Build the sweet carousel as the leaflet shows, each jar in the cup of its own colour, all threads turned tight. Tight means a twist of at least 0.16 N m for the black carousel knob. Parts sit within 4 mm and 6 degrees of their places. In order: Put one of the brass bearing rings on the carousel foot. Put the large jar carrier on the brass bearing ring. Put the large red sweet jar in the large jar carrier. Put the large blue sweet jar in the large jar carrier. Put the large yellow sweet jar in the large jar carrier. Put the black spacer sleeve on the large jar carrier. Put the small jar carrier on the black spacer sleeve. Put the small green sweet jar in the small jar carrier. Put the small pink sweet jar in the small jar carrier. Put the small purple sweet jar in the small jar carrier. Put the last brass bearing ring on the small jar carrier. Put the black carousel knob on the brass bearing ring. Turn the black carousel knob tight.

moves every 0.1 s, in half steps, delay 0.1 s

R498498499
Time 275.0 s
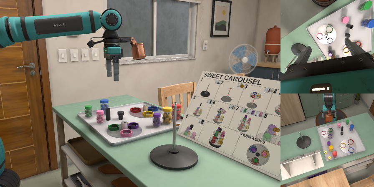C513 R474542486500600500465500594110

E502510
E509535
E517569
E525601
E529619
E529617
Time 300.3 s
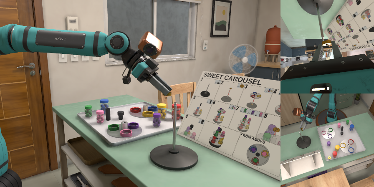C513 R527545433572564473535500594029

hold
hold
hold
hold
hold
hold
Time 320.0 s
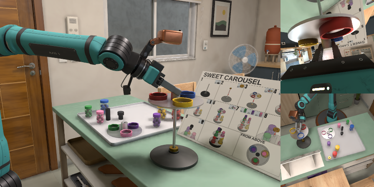C513 R534544428583554514483500599028

R496530501
R496540501
R496562501
R498584502
R498602502
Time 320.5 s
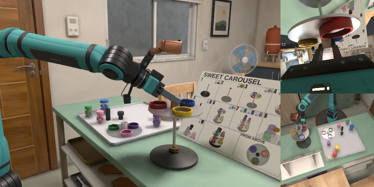C513 R534552428583554514483500599028

R498612502
R496614501
R496610501
R496596499
R496578499
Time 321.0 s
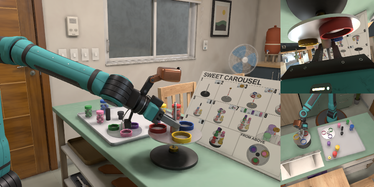C513 R534574428583554515483500599028

R496556499
R496540501
R496524501
hold
R498502502
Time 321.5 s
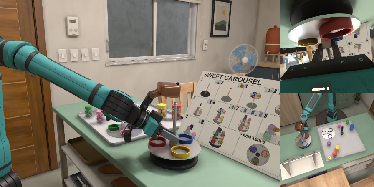C513 R534584428583554514483500599028

hold
hold
R498498502500500500514
hold
hold
hold
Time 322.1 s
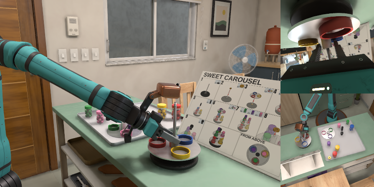C513 R534585428583554514483500599042

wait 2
R486490498
R472480497
R453464504
R442452518500502500500
R442444553500504500500
R449444587
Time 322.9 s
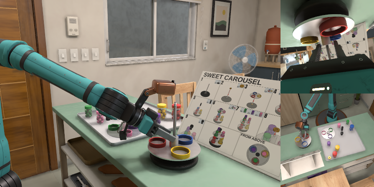C513 R529581428583554514483500599042

R462446619500504500500
R475450636500506498524
R488454644
R497460649500504498500
R506464650500504500500
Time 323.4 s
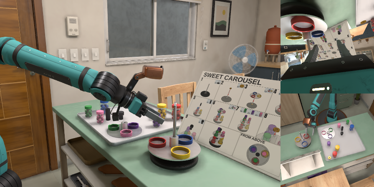C513 R522572446583554512486500599061

R511468653500504500500
R518472651500504498500
R523476652500504498500
R530480650500504498500
R537484651502504498500
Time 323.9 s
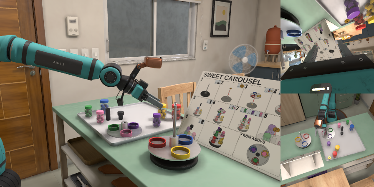C513 R524566477584554508490501599066

R544492649502504498500
R551496645502504498500
R561506638502504498500
R568514628500504500500
R575522608500504500500
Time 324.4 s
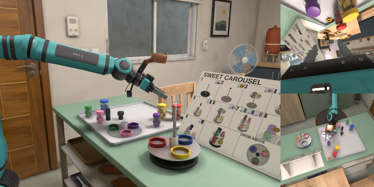C513 R533565506584554506493500600066

R577528583
R567528554502502498500
R554526531
R537518516
R524510507
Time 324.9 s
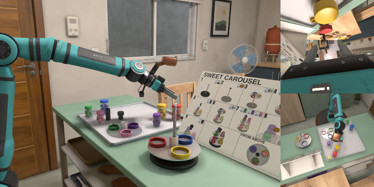C513 R547570522584554504495500600066

R512506503
hold
R500498498
hold
hold
hold
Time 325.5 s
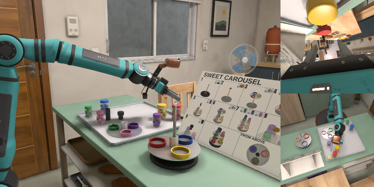C513 R550572523585553504495500600066

E500502
E500517
E500545
E500581
E500614
E500637
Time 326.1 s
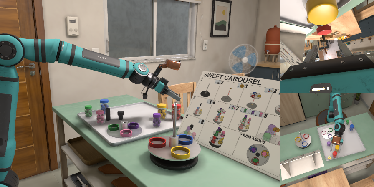C513 R550572523585553504495500600066

E500646
E500640
E500620
E500586
hold
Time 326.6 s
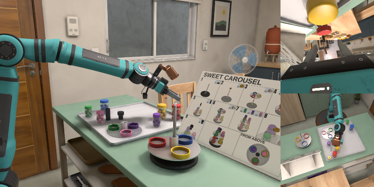C513 R550572523585553504495500600066

hold
hold
hold
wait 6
R496510500500502500500
R496524500
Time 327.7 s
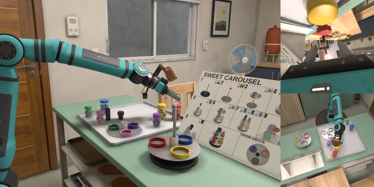C513 R550572523585553504495500600066

R496540500
R496548500
R496544500
R498536500
R498522500
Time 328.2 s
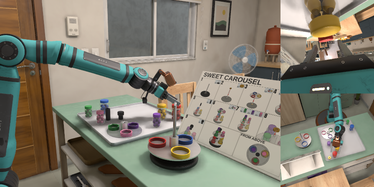C513 R550579523585553504496500600066

R498514500498500500500
hold
hold
hold
R498498500500500500460
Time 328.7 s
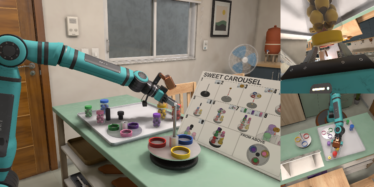C513 R550582523585553503496501600066

R498496500500500500460
R498496500500500500460
R498496498500500500460
R498496498500500500490
R498496498500500500490
R498498500500500500490
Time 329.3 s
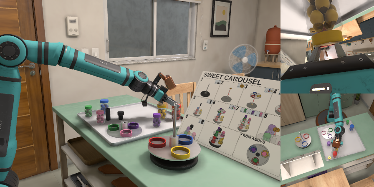C513 R550582523585553503496501600045

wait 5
R498482498
R496464492
R491436474
R482416449
R471410419502502498500
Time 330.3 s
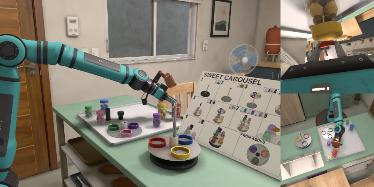C513 R550580522584553503496501600045

R462414392
R455434374
R453448364500502500500
R451464358
R449474356
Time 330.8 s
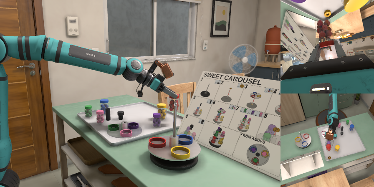C513 R543564502585553503496500600045

R449482354498502500500
R447488354
R449494354
R448498354500504500500
R448500354
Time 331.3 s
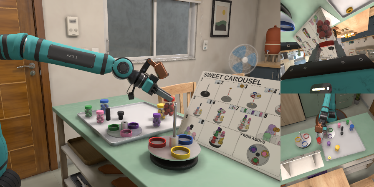C513 R534561475585553502497500600045

R448506355
R451508357
R452510365
R460510383498502500500
R466508403
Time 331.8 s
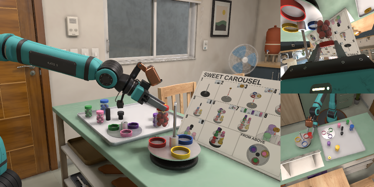C513 R525563447585553502498500600045

R473506430
R481504452
R488500470
R492500484
hold
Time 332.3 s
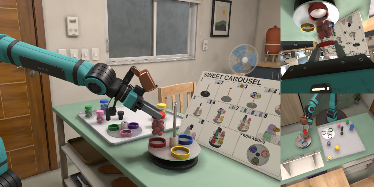C513 R520564434585553501499500600045

R496498498
hold
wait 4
R498504500
R496512498
R496520498
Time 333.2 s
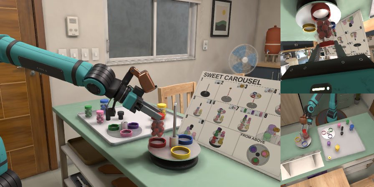C513 R520565432585553501499500600045

R496522500
R498522500
R498522500
R498522500
R496520500
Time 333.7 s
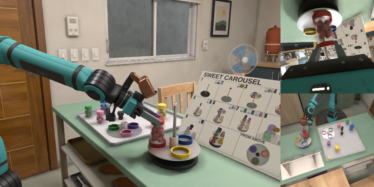C513 R520570432585553501499500600045

R496514502
R496508502
hold
R498500500
hold
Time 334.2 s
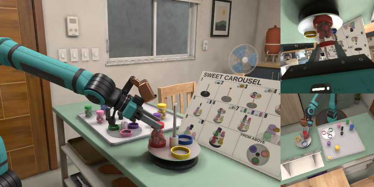C513 R519573432585553501499500600045

hold
hold
R498498500500502498513
hold
hold
R498498502500500500500
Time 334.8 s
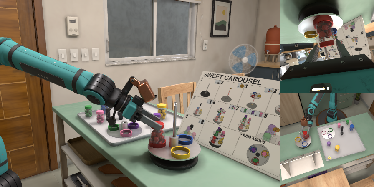C513 R519573432585553500500500600058

hold
hold
hold
R484488500
R470480502
R446468514500496500500
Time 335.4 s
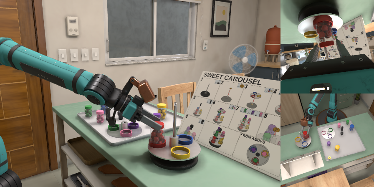C513 R519573432585553500500500600058

R428460532500492500500
R416458562500488502500
R408458588500484502500
R410466613500484502500
R415470624500482502500
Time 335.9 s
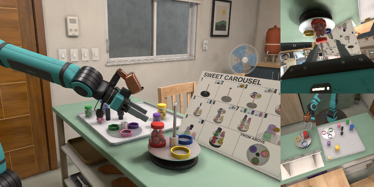C513 R507566439584553504495500600058

R420476632500482502500
R423482635500482502508
R425484638500484502500
R428488639502484502500
R430488641502484502500
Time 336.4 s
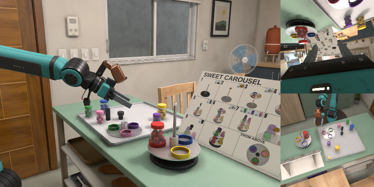C513 R492562464583554513484501599066

R433490642502484502500
R434492644500482502500
R435496645500482502500
R434498644500482502500
R436502646501482502500
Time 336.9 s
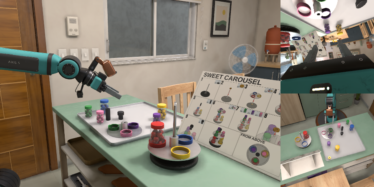C513 R479560491581555521474501597066

R436504646501482502500
R438506648501482503500
R439510648501482503500
R440514646501482503500
R442520645501482503500
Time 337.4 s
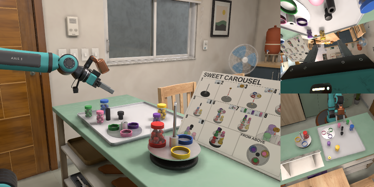C513 R467561518577556529464501593066

R445526638501482503500
R451532621501482503500
R460538600501484503500
R472538571502486501500
R481534546502488501500
